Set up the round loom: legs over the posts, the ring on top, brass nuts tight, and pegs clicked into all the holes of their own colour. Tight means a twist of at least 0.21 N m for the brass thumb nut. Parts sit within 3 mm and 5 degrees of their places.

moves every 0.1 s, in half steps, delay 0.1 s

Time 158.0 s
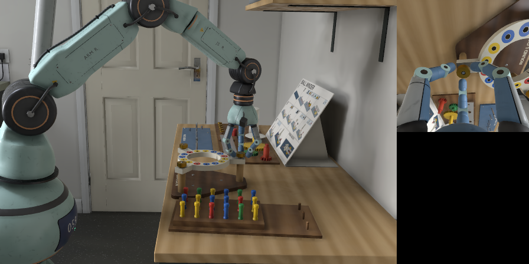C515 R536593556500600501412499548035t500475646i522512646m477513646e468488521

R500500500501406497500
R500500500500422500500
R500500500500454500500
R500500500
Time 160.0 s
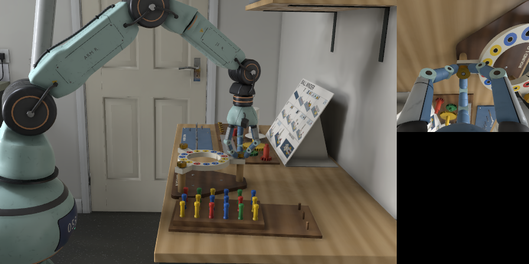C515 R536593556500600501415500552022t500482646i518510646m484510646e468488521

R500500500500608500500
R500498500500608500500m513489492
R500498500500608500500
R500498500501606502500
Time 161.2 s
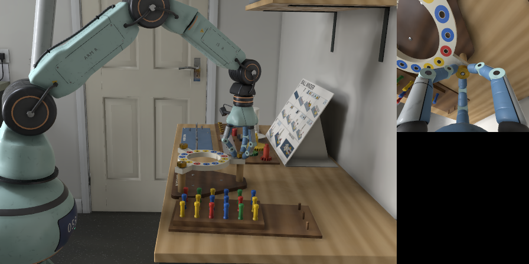C515 R536593556500600500600500503022t500481646i517509645m484509646e468488521

R501498502502606499500
R501498502502608499500
R501498502500608500500
R501498502500608500500
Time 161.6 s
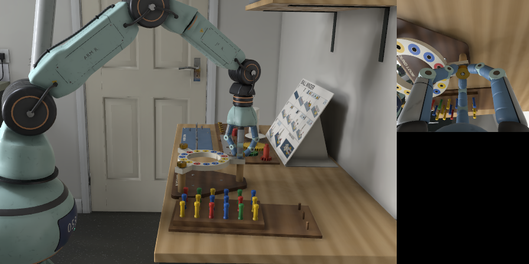C515 R536593556500600501571501430022t500481646i516509645m484509646e468488521

R501498502500608500500i488492494m513489493
R503498501500608500500
R503498501500608500500
R503498501500608500500
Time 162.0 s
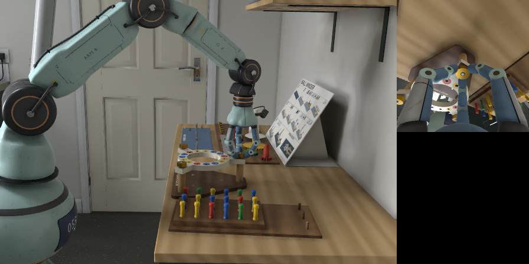C515 R536593556500600501498501400022t500482646i516510645m483509646e468488521

R503498501500606500500
R503498501500596500500
R503498501499576498500
R503498501499544498500
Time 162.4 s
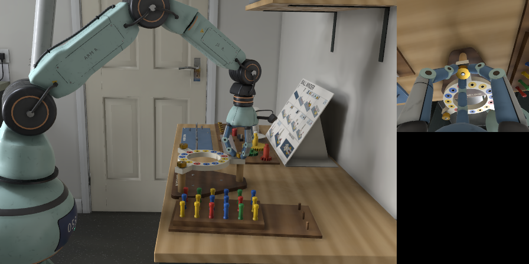C515 R536593556499600501431500428022t500482646i516510646m483509646e469488521

hold
R502498499502502499500i488490493m514489492
hold
hold
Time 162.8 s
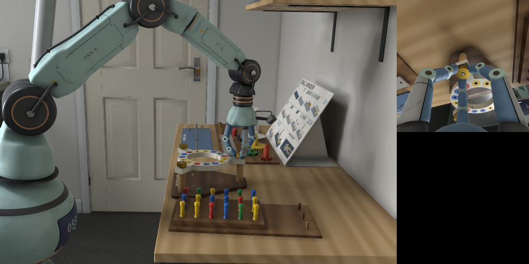C515 R536593556500600501422501438022t500482646i516510646m483509646e468488521

R503496501t500509496i491493495m511492494
R503496501500494500500t500503499i497498499m504497499
R503496501500468500500t500499500i501501500m499500500
R502496499500436500500t500497500i503501500m497501500
R502498499499412498500t500495500i504501500m496502500
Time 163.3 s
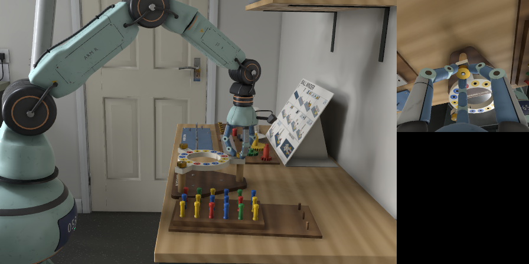C515 R536593556500600501428500431024t500481646i517511646m482509647e468488521

R500500500499400498500
R498500501500394500500m498502500
R500500500500392500500t500498500
R502500499500392500500i501500500
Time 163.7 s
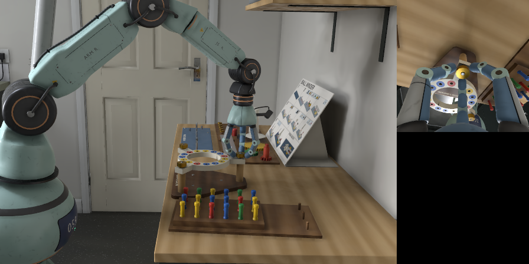C515 R536593556500600501493501400032t500476646i521512646m478511647e468488521

R500500500500394500500m500501499
R500500500500392500500t500499500i501501500
R500500500500394500500m500501500
R500500500500394500500
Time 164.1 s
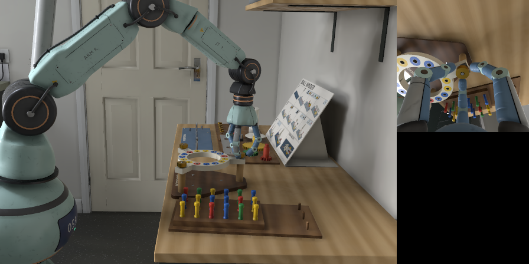C515 R536593556500600501560500420033t500475646i521512646m478512646e468488521

R500500500500392500500
R500500500500390500500
R500500500500392500500
R500500500500394500500
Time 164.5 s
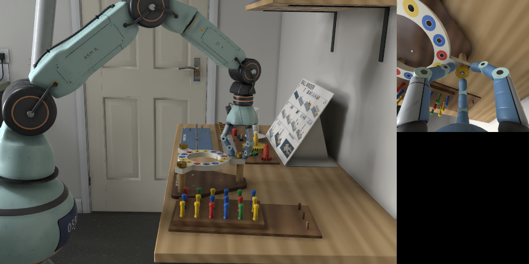C515 R536593556500600501600500500035t500475646i522513646m478513647e468488521

R500500500500392500500
R500500500500394500500
R500500500500392500500
R500500500500392500500
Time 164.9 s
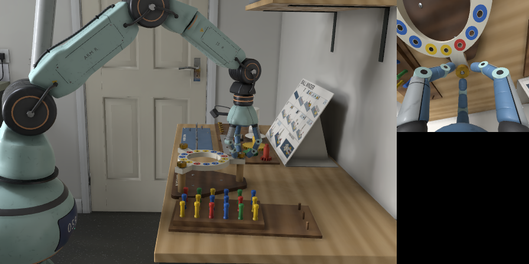C515 R536593556500600501569499572035t500475646i522513646m478513647e468488521

R500500500500394500500
R500500500500394500500
R500500500499392498500
R500500500501392497500
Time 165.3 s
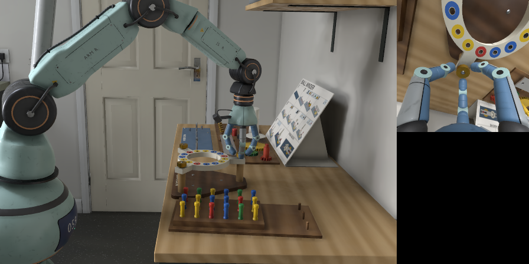C515 R536593556500600501505499600035t500475646i522513646m478513647e468488521

R500500500500392500500
R500500500500392500500
R500500500500394500500
R500500500500392500500
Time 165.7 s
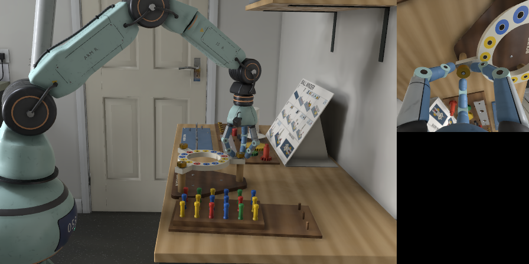C515 R536593556500600501424499565035t500475646i522513646m478513647e468488521

R500500500500394500500
R500500500500406500500
R500500500502422499500
R500500500502454499500
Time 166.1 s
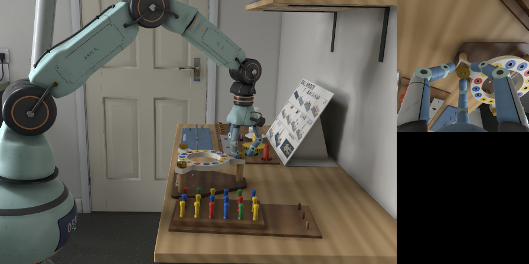C515 R536593556500600501400500493035t500475646i522513646m478513647e468488521

hold
hold
hold
R500502500t500504500i496497500m504497500
R500504500
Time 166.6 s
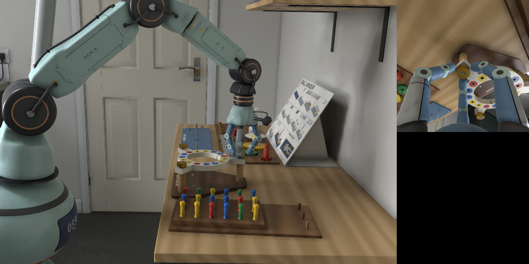C515 R536593556500600501404500473035t500475646i522513646m478513647e468488520

Rt500504500m504497500
Rt500504500i496498500m505498500
Rt500504500i496498500m505498500
R500500500500504500500t500504500i500500501m501500499
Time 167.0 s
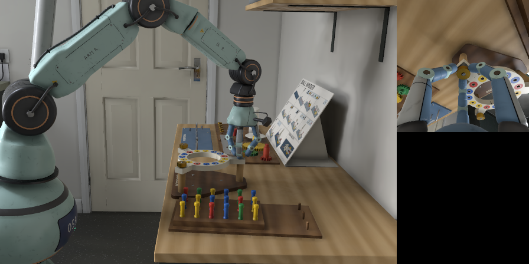C515 R536593556500600501404500473026t500479646i518510647m482510647e468488520

R500500500500532500500t500501499i497498498m504498498
R500502500500562500500t500506497i491495495m510494495
R500502500498586501500t500510495i484492491m516490492
R500500500498600501500i484494493m515490492
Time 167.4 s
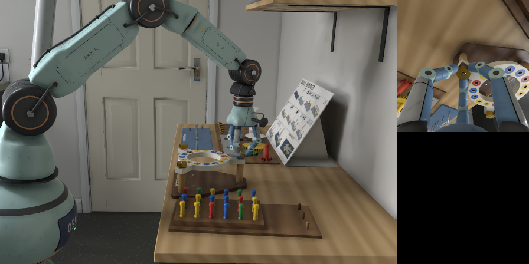C515 R536593556500600501400500497023t500481646i518509646m483510647e468488520

R500500500500606500500i484494493
R500498500500608500500t500511495i482494492m516489491
R501498502500610500500
R501500502500610500500
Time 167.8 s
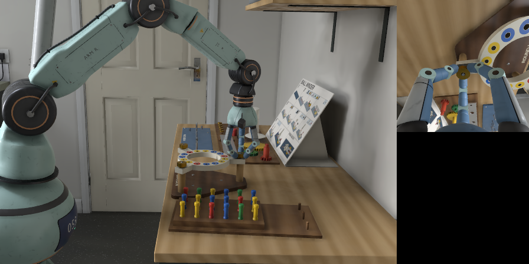C515 R536593556500600501427499568021t500482646i517508646m484510646e468488521

R501498502500608500500i482495491
R501498502500606500500
R501500502500608500500
R501498502501608502500
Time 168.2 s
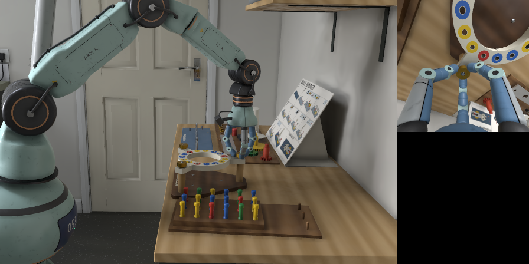C515 R536594556500600501490499600021t500482646i517508646m484509646e468488521

R503498501501610502500
R503498501500608500500
R503498501500606500500i482496492m515489491
R503498501500610500500
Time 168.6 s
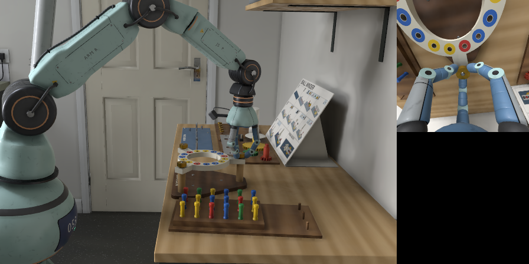C515 R536594556500600501573500568021t500482646i517508646m484509646e468488521

R503498501500608500500
R503498501500608500500
R502498499500610500500
R502498499500608500500
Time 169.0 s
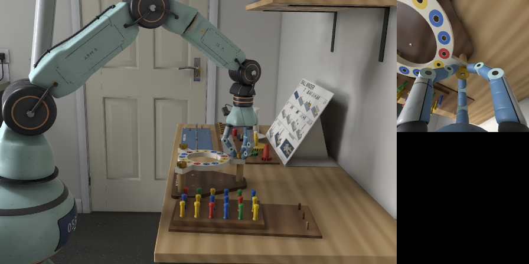C515 R536594556499600501600501493021t500482646i516508646m483508646e469488521

R502498499500608500500
R502498499500608500500
R502498499500608500500i483496492m517491491
R500498500500608500500
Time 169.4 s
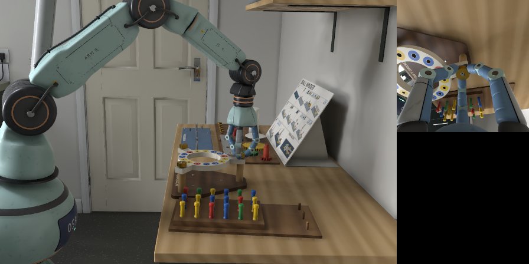C515 R536594556499600501563501422021t500482646i516509646m483508646e469488521

R500498500500610500500
R500498500500608500500
R500498500500608500500
R500498500500604500500
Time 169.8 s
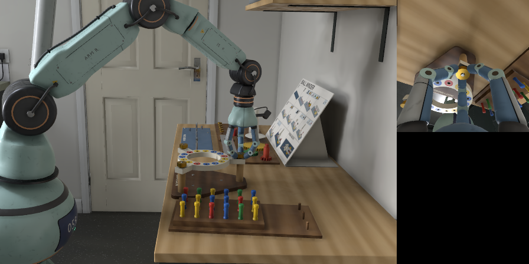C515 R536594556500600501486501401021t500482646i515509646m482509647e469488521

R500498500500594500500
R500498500500578500500
R498498501500544500500
R498498501500514500500
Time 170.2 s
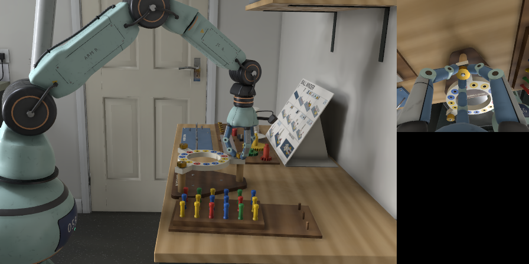C515 R536594556500600501425501433021t500482646i515510646m483509647e469488521

hold
hold
R498496501t500505498i492497496m509495496
R498496501500496500500t500501500i499500500m501500500
R498496501500468500500t500498500i502501500m498501500
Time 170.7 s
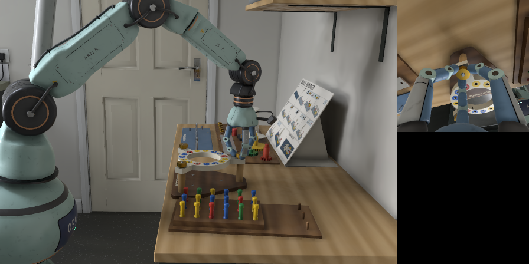C515 R536594556500600501421501438021t500482646i516510646m483509647e469488520

R500496500499438498500t500496500i503502500m496502500
R500498500499412498500t500494499i505503499m495503499
R500500500500400500500t500494500i505502500m496503499
R500502500500394500500t500497500m498502499
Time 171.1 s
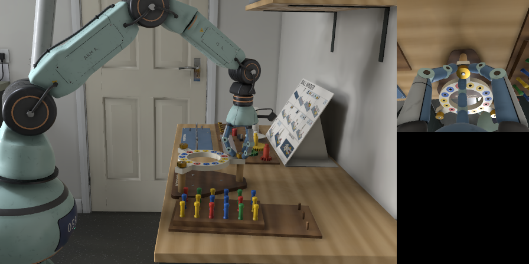C515 R536593556500600501453501412029t500478646i519512646m479511647e468488521

R500502500500392500500m500501500
R500500500500390500500
R500500500500392500500
R500500500500394500500
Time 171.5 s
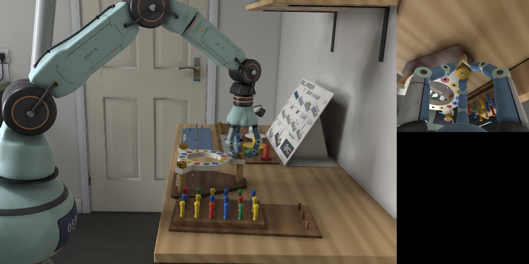C515 R536593556500600501532501405035t500475646i522513646m477513646e468488521

R500500500500392500500t500499501
R500500500500392500500
R500500500500394500500
R500500500502392499500
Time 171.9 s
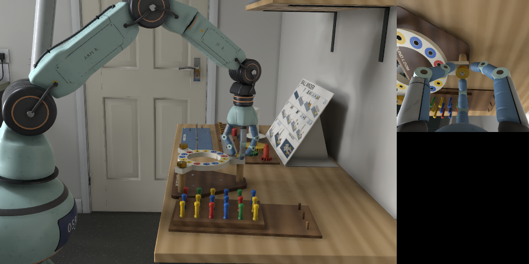C515 R536593556500600501591501459036t500474647i522513646m478513646e468488521

R500500500502392499500
R501500497499392498500
R500500500499394498500
R500500500500394500500
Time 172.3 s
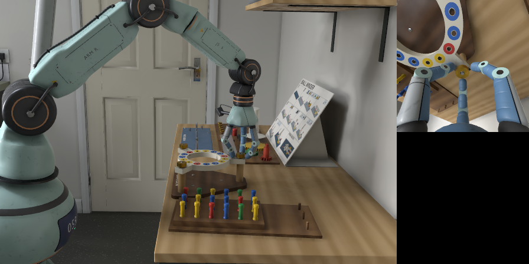C515 R536593556500600501592499539036t500474647i522513646m478513646e468488521

R500500500500392500500
R500500500500392500500
R500500500500394500500
R500500500499394498500
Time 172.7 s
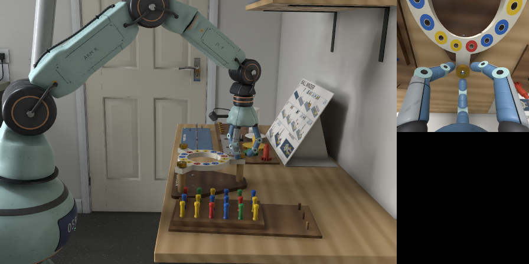C515 R536593556500600501545499590036t500474647i522513646m478513646e468488520

R500500500499392498500
R500500500500390500500
R500500500500392500500
R500500500500392500500
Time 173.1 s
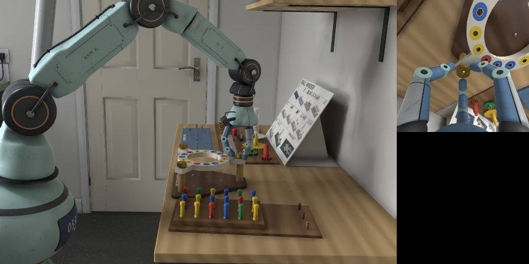C515 R536593556500600501457499590036t500474647i522513646m478513646e468488521

R500500500499392498500
R500500500499394498500
R500500500500394500500
R500500500500404500500
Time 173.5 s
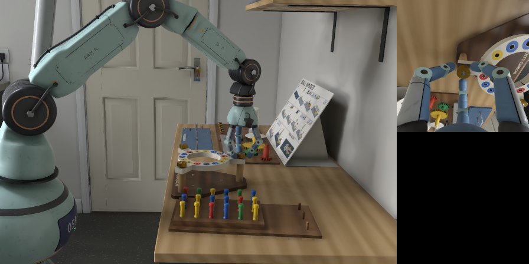C515 R536593556500600501405500530036t500474647i522513646m478513646e468488521

R500500500500422500500
R500498500500456500500
R500500500500486500500
hold
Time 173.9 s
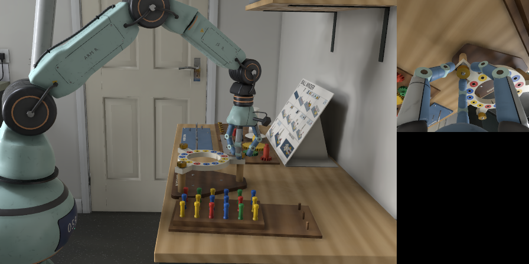C515 R536593556500600501403500475036t500474647i522513646m478513646e468488521

hold
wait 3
R500502500t500506500i496498500m504498500
hold
R498502501t500506500i496498500m504498500
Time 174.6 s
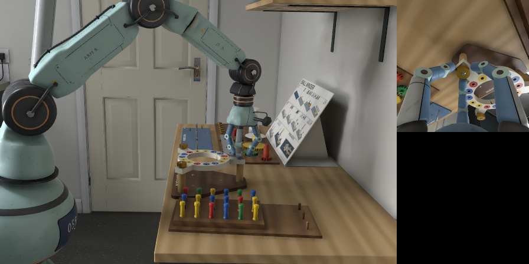C515 R536593556500600501403500474035t500475647i522513647m478512646e469488521

Rt500506500i496497500m504498500
Rt500506500i496497500m504498500
R500500500500504500500t500501499i496497500m504498500
R500500500500528500500t500505498i495497498m504497498
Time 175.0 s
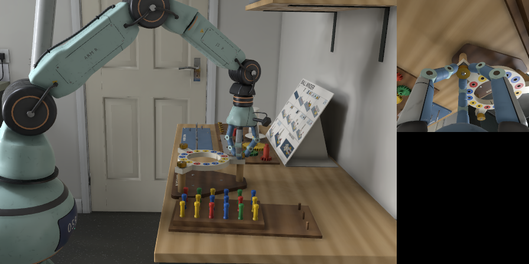C515 R536594556500600501403500474024t500481648i518510647m482510647e468488521

R500502500500556500500t500511494i488493493m512493493
R500502500500580500500t500517492i480490488m518489489
R500500500500592500500t500518491i479489487m519489488
R500498500500596500500t500517492
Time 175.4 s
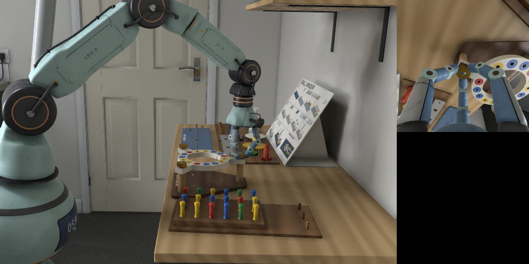C515 R536594556500600501401500513021t500482647i517509646m484509646e469488521

R500498500500598500500m518489490
R498498501500600500500
R498498501500598500500
R498498501501598502500
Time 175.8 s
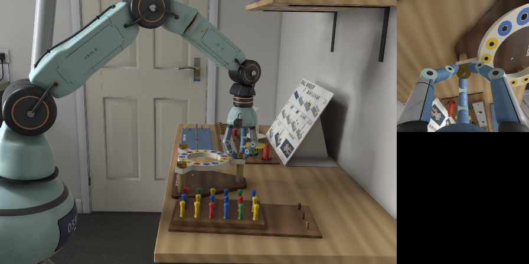C515 R536594556500600500435500576021t500483647i517509646m484509646e468488521

R498498501501598502500
R498498501500598500500
R499498503500598500500
R499498503500598500500
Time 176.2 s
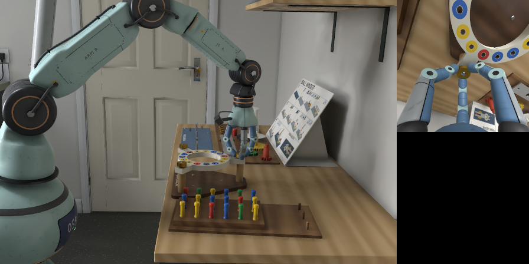C515 R536594556500600500504500600021t500483647i517509646m484509646e469488521

R499498503502600499500
R499498503502598499500
R499498503501596502500
R501498504501588502500
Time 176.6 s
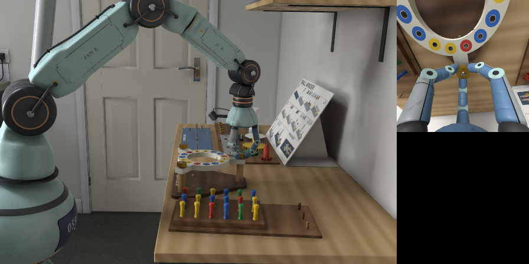C515 R536594555500600501570499571021t500482647i517508646m485509646e468488521

R501498504500576500500i479492489m516488490
R501498504502560499500
R502498506502550499500i476494488m513486490
R504498502500552500500i478496489m514483489
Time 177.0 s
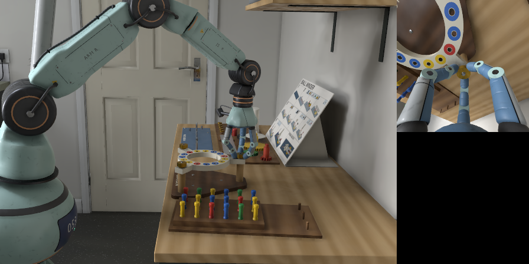C515 R535594556500600501598500522021t500483647i518505646m486512646e468488521

R503498501500558500500i478499490m514481489
R503498501502562499500
R503498501502562499500i477503490m511478489
R503498501500564500500t501516492i477504490m510476489
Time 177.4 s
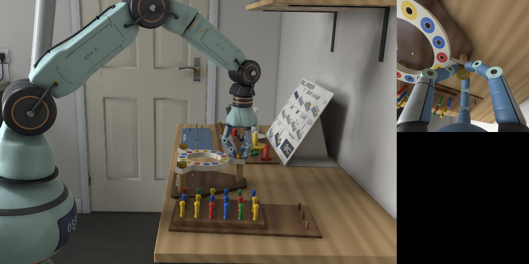C515 R535594556500600501598500480020t500483647i517502645m488515646e469488521

R503498501500564500500t501516492i476506490m509474489
R503498498501564497500t501516492i475507490m509472489
R503498498501564497500
R502498496500564500500t501517491i476509491m509472488
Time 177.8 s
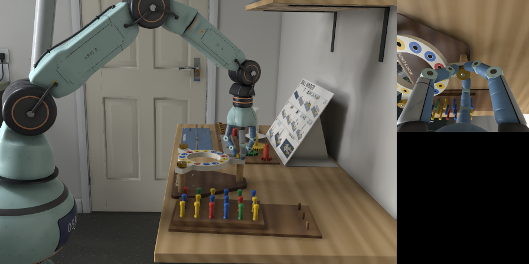C515 R536594556500600501579500438020t500483647i517500645m488516646e468488521

R497498495501562502500
R495500496500556500500t501517491i482504491
R493500497498546501500
R493498497499528503500
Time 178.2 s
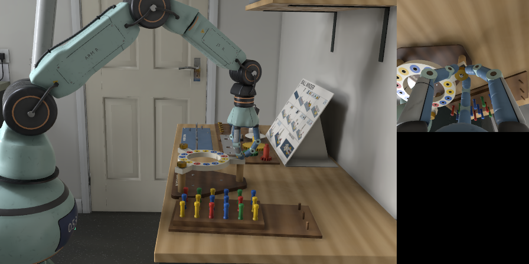C515 R537594556501600501545501411019t500482647i512507645m488516646e469488521

hold
R493498497500504500500
hold
hold
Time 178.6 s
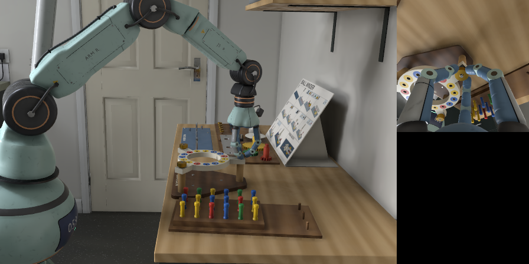C515 R537594556500600501534501406019t500482647i513507644m489517645e469488521

Rt501513494i488499495m508479491
Rt500505498i495501498m503494498
R492496498t500499500i501501500m499500500
R494492499t500497500i502503500m496501500
R496474498t500495500i502503500m494501501
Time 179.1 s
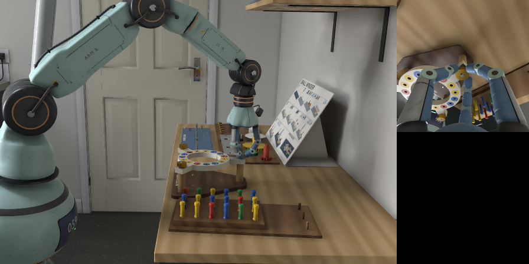C515 R536593556500600501533501406023t500481647i516507645m490519645e468488521

R494456492500494500500t500492499i505506500m491501500
R483464463500464500500t500494500i506505501m491496501
R469484432498434501500m493495501
R462502417498418501500m496495501
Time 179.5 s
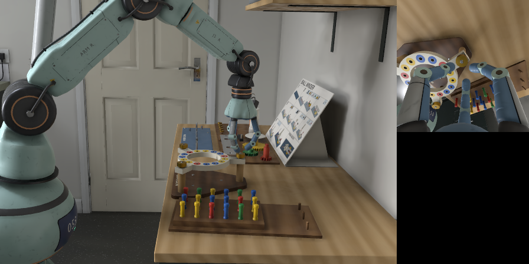C515 R533587551500600501550501413035t500474646i521512646m481517646e465483518

R460512414500414500500
R461514413500412500500m499498500
R460514411498412501500
R460514411498412501500
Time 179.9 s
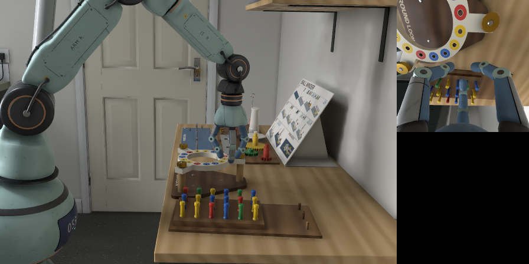C515 R524589531500600501592500462037t500473647i522513646m478514647e459475509

R460514414498412501500
R459518412498412501500
R464522421498420501500
R477532451498448501500
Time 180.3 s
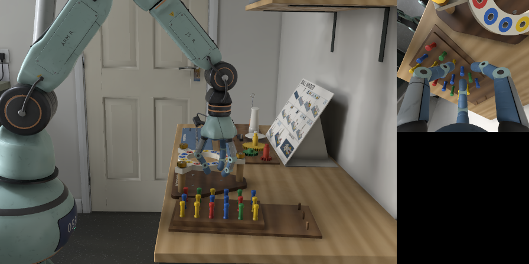C515 R516592515500600501598500519037t500473647i522513646m477513647e454470501

R490540481498478501500
R499528496
R500508500500498500500
hold
